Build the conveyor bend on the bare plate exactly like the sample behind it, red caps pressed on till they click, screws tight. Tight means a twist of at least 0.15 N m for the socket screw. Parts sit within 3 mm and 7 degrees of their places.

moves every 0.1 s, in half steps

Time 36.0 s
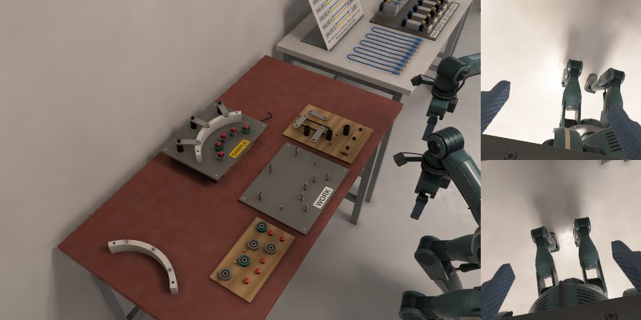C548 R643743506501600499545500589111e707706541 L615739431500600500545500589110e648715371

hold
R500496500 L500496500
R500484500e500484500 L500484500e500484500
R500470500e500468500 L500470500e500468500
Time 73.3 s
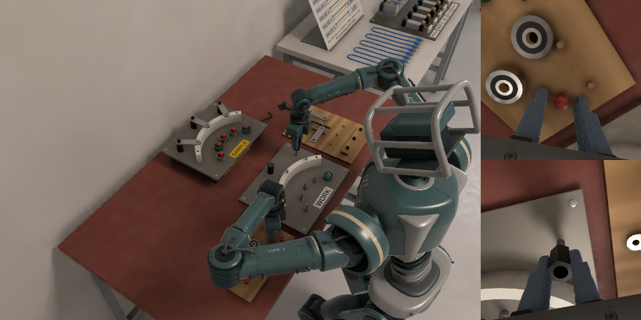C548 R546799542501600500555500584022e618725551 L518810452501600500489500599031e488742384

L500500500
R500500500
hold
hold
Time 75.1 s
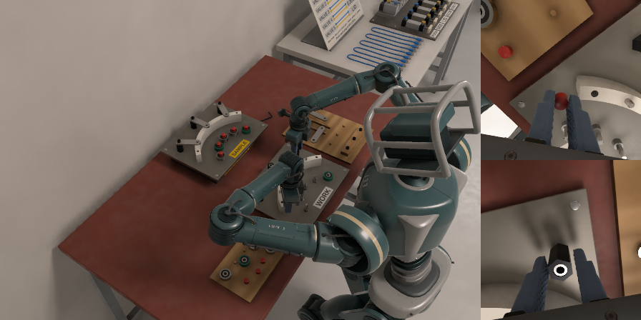C548 R546805542501600500556499583030e617729552 L534797469501600499489501599015e488733412

R521452524503540497500e523464500 L568494574
R538464543507570498504 L568494572
R548484552509588499500 L570494574
R551504555509594499500 L568494574
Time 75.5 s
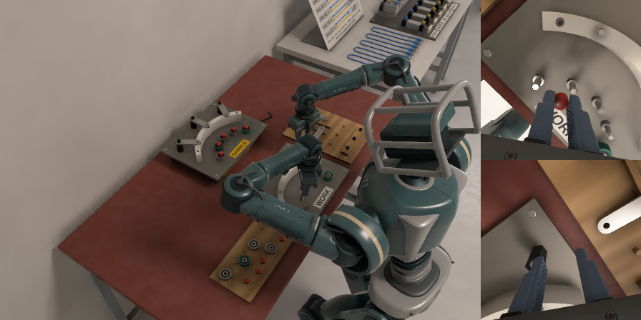C548 R552798548503600503582496557034e623722552 L547795484501600499489501599015e495732435

R550512557511598499500 L568494574e555492586
R548512557513596500504 L568494574
R549512555514594503500e533488503 L568496572
R548516552513590505500e532502507 L565500569
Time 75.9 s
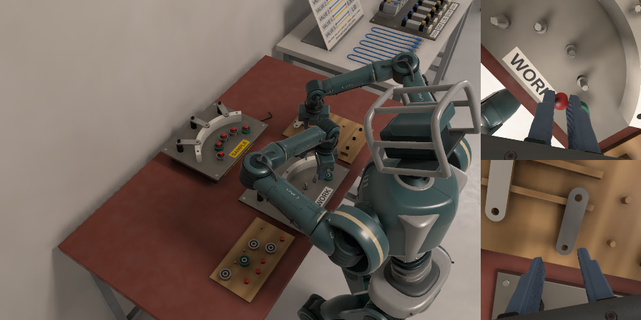C548 R565800562508599509598494479038e631721554 L564794502501600499488501599015e508731453

R535520539511568504500e528518510 L548508552
R521524524508542503500e518520508 L527516532
R509514511504520501500 L510512514
R503506503 L503504503
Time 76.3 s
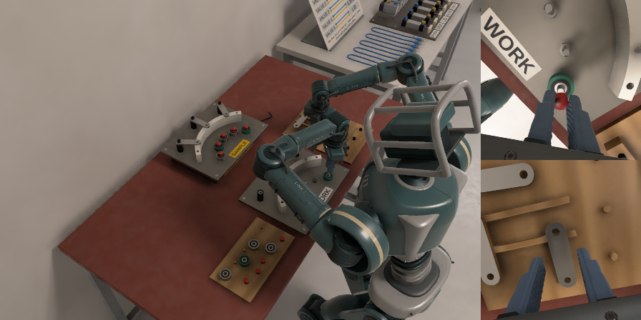C548 R570804568509599512583499445038e635724555 L571796510501600500489500599015e516733461

hold
R500500500500500500500
R500502500 L500502500
R497512497 L500510500
R496522494 L498518499
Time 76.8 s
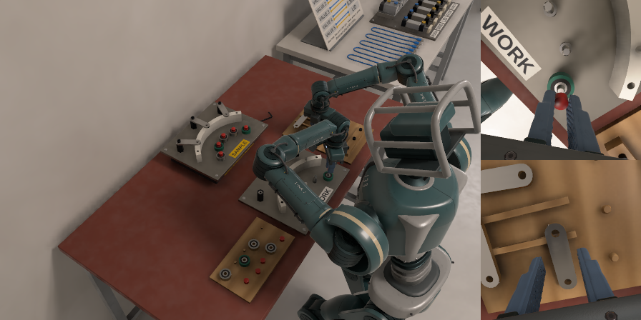C548 R570806568509599512583499445038e635725555 L572797510501600500489500599015e516733461

R497526497 L498520499
R499522497 L498518499
R500514500 L500514500
R500504500500500500462 L500510500
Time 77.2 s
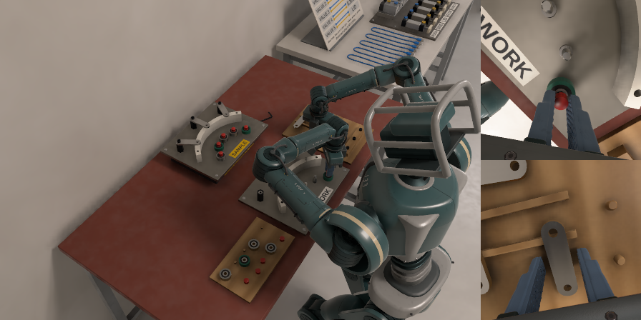C548 R570810567510599512583499445038e633727556 L571801510501600500489500599015e516735461

L500510500
L500512500
L500514500
L500512500
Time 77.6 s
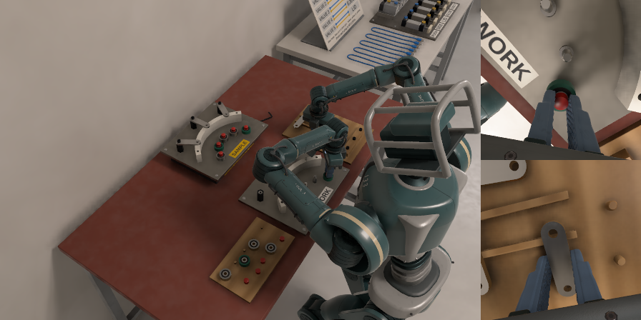C548 R570810567510599512583498444024e633727556 L571803510501600500489500599015e516736461

L500514500
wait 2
L500506500
L500500500
L500498500
L500496500
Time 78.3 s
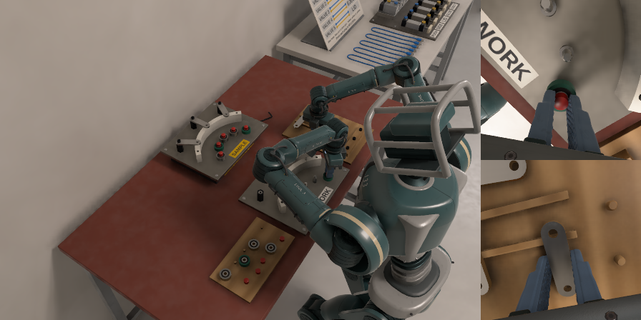C548 R570810567510599512583498444024e633727556 L571803510501600500489500599015e516736461

hold
L500494500
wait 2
L500494500502498501510
L500494500502498501509
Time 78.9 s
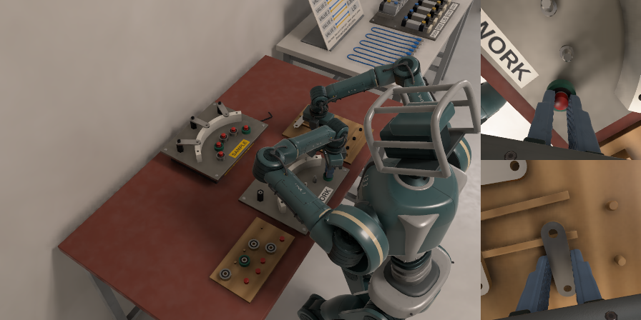C548 R570810567510599512583498445024e633727556 L571803510501600500488500599015e516736461

L500496500500500500500
hold
R500486500 L497488497
R498462499 L492464491
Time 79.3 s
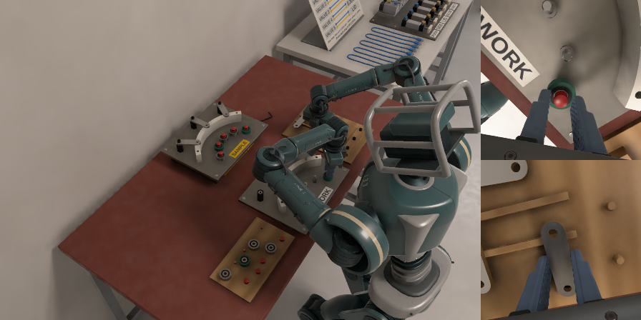C548 R570808567510599512583498444024e634726556 L571800510501600500488500599024e515735461

R490440486499506502500 L478456471500500500504
R479430463499514502500 L457472439
R463440441501522503500 L439488418500500500505
R451468422501528504500e453472482 L433500412
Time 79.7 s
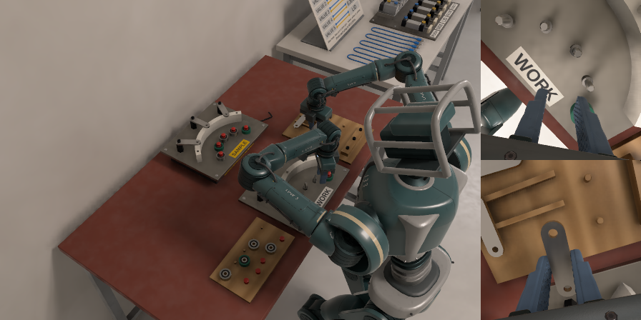C548 R564795558509599511576501434024e632720554 L561795496501600501488499599031e505731450

R444488411499532504500e440478477 L433508412499500502504
R442496409499532504500e436486476 L434510410
R444496411498532506500e437490474 L434508410498500499503
R444496409498534506500e438492472 L433508412
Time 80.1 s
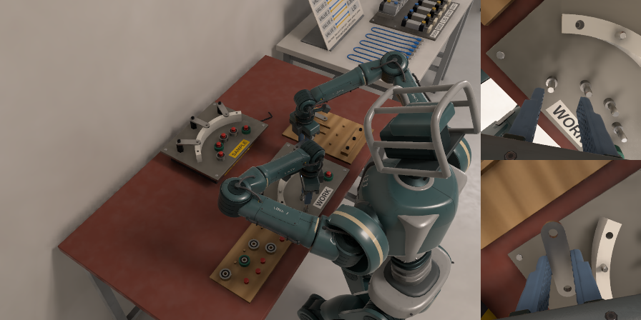C548 R551794538508599508557502418024e618717548 L546796476501600501488499599038e492732429

R444496411496534505500e437492468 L435510412498500499504
R442496410496532505500 L435510410
R442494410498532506500 L435510410499500502503
R442496409498532506500 L435508410e498510362
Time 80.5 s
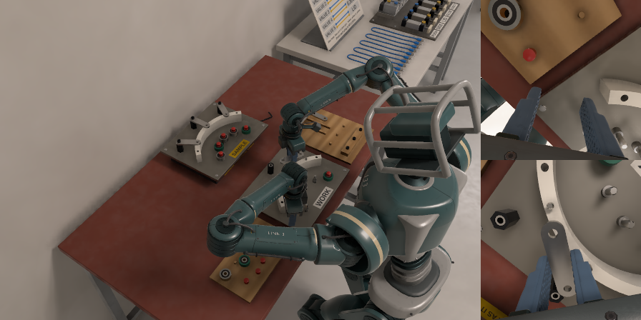C548 R538793518506600505535503406024e604715540 L532799457501600501488499599045e486735401

R442496409496532507500 L435508412497500501504
R442496409496534507500 L434508414
R443496413496534505500 L445514426
R445498414496532505500 L463522447
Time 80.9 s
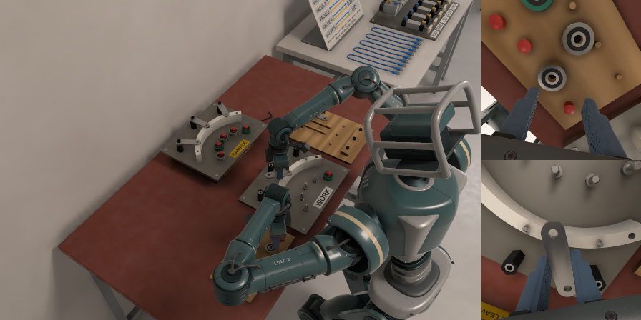C548 R525792498503600502510501400024e591716529 L520801439500600501488499599049e491739372

R454504425496526505500 L479520470
R467514449497518503500e467506459 L491510489
R481516475499510504500
R492508491499504502500
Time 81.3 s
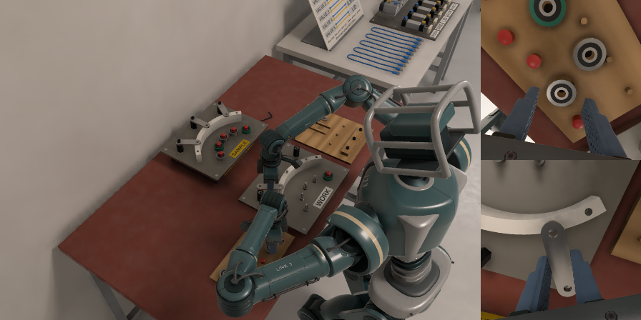C548 R519795489500600500497500400024e583718520 L518803437500600500488500599049e494741366

hold
hold
R500510500 L499514502
R502520501 L499530502
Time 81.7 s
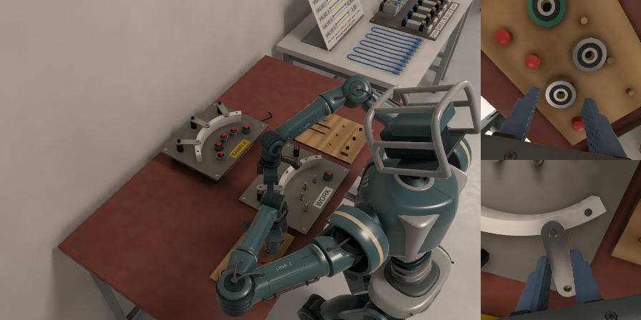C548 R519796488501600500498500400024e583718520 L518805437500600500488500599049e494741367

R502520501 L500534500
R500514500 L500528500
R500514500 L500516500
R500518500
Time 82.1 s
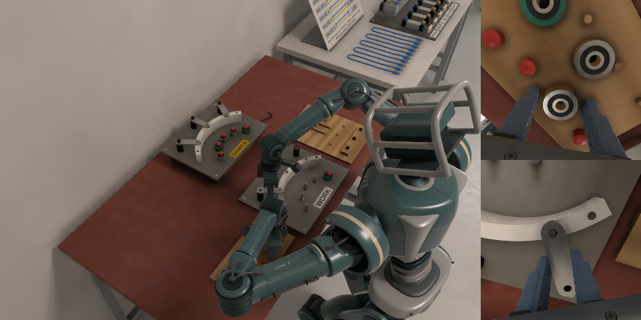C548 R519800489501600500498500400024e582720520 L518810437500600500488500599049e493743368

R500514500
hold
L500500500501500498460
L500500500501500498460
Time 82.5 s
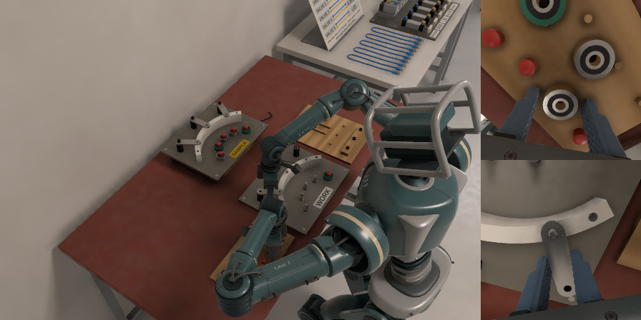C548 R519801489501600500498500400024e582721520 L518810437501600501488500599044e493743367

L500500500500500500460
L500500500500500500460
hold
hold
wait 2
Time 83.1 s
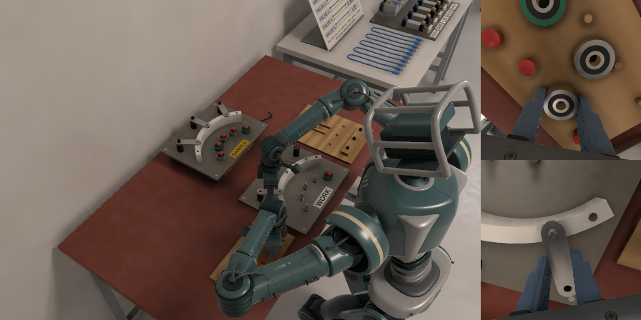C548 R519801489501600500498500400024e582721520 L518810437501600501488499599035e493743367

R500502500500500500510
R500502500500500500509
hold
hold
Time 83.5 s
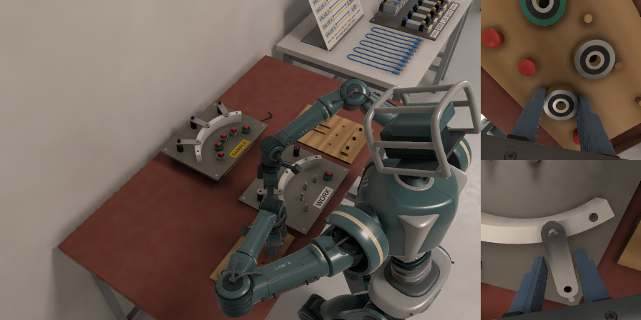C548 R519801489501600500498500400033e582721520 L518810437501600501488499599035e493743367

R501486504 L500486500
R503464510 L500462500
R515456530500506500500 L507442515
R534468562500512500500 L523432537e480466552
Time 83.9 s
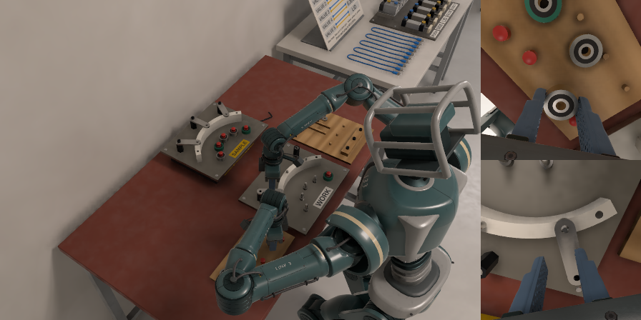C548 R521794493501600500495500400033e585718522 L519801439501600501488499599035e493741368

R544486589500514500500 L538444563e469458591
R546500596500516500500 L546472581e470462619
R546506596500516500500 L553494588500500500500
R547506596500516500500 L556500591
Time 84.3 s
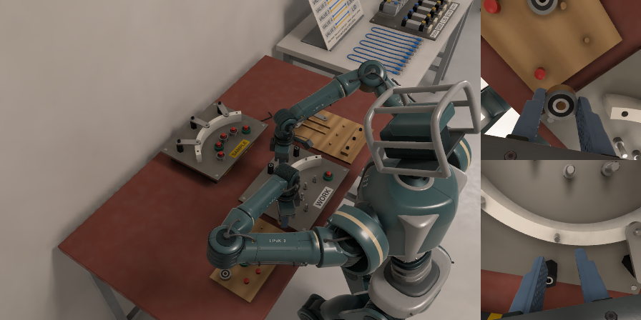C548 R532794514500600500483500401033e597715535 L530795457501600500488500599035e487733392

R549506597500516500503 L557500593
R547506596501516498500 L555498593
R547506596501516498500 L555500593e524488616
R547506596500518500500 L555500593e532490610
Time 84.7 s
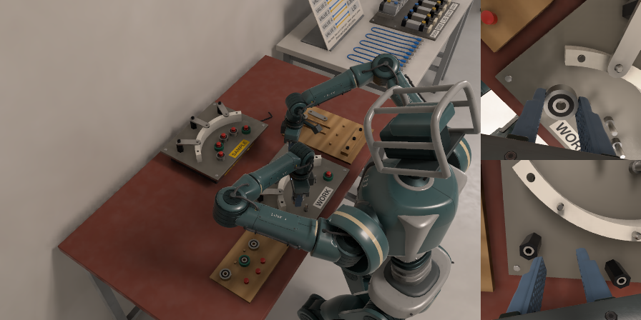C548 R542796536501600499470500404036e611716545 L542795478501600500488500599035e490731421

R547506596500518500500 L553500592e539494602
R546506594500516500500 L554500590
R547508596501516498500e546508520 L554500590
R546506596501516498500e543510517 L552500590
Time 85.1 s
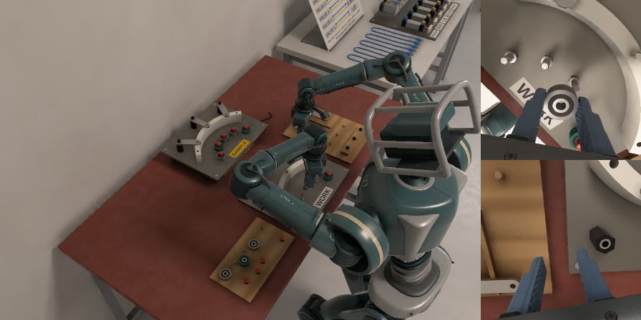C548 R553797557501600499458500409036e622718550 L554795498501600500488501599035e500730443

R546506596502516501500e544520519 L544508576
R546508596502516501500 L529516552
R547506596501516498503 L515516530
R547504596501516498500e529532514
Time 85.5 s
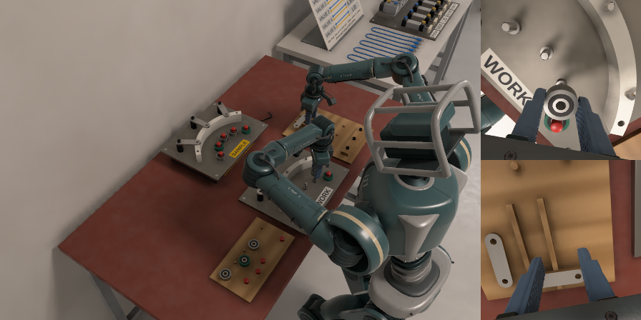C548 R564799578501600499448500415039e630723554 L560798508501600500488500599035e508733454

R544510593502516501500e523536514 L499502502
R545516591502516501500
R536524574500512500500
R522534546500508500500
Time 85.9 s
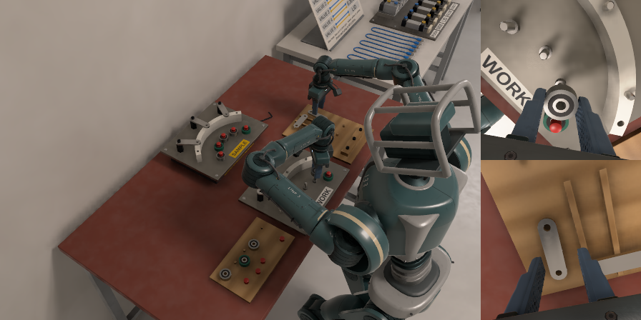C548 R573803595501600499439500421039e634730556 L559798508501600500488500599035e508733454

R508532520
R502516507
hold
hold
hold
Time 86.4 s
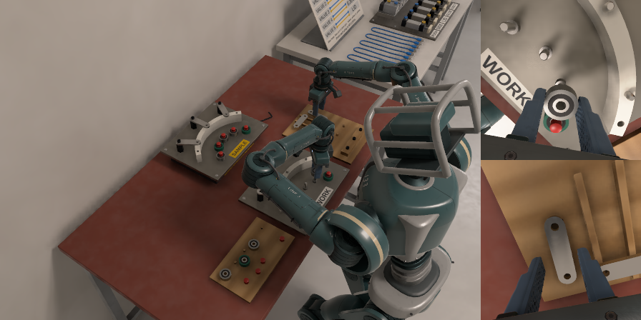C548 R573806597501600499438500421039e633733557 L559798508501600500488500599035e508733454

R499512497 L500510500
R499524497 L500520500
R500528500 L500520500
R500522500 L500516500
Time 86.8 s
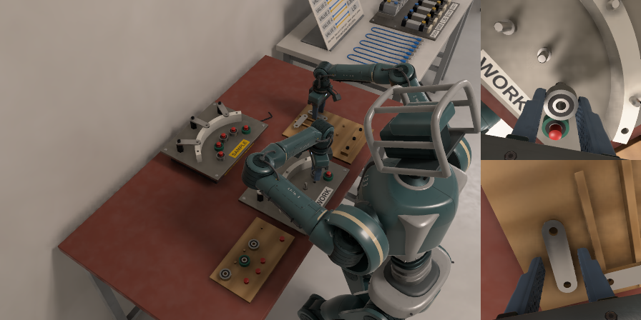C548 R573811597501600499438500421039e632734557 L559802508501600500488500599035e508734454

L500526500
R500504500 L500538500
L500528500
R500500500
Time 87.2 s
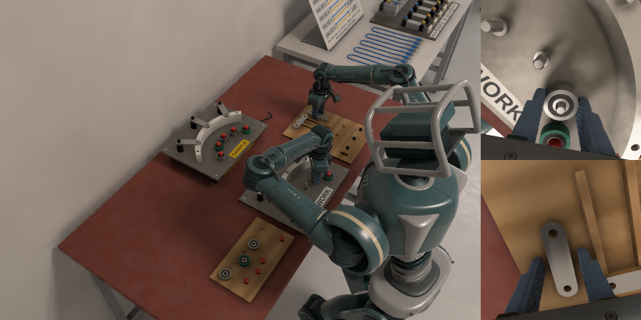C548 R573812597501600499438500421039e632735557 L559807508501600500488500599035e508738455

hold
R500500500500500500462
hold
hold
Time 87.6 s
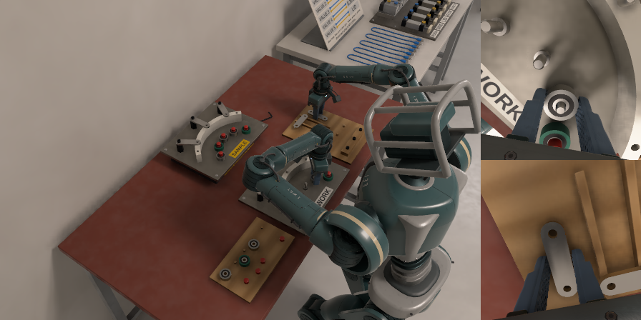C548 R573812597501600499438500421024e632735557 L559807508501600500488500599034e508738455

hold
hold
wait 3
L500502500500500500510
hold
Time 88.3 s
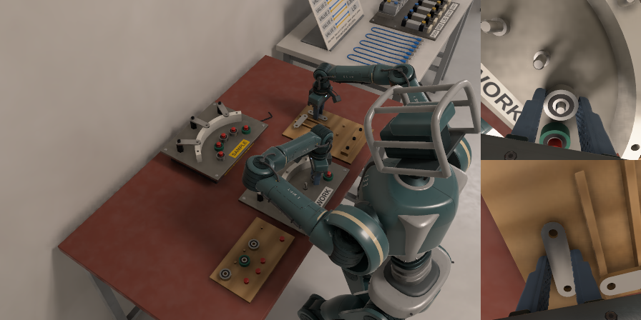C548 R573812597501600499438500421024e632735557 L559807508501600500488500599039e508738455

hold
hold
R499488497 L499488497
R496466494 L498466495
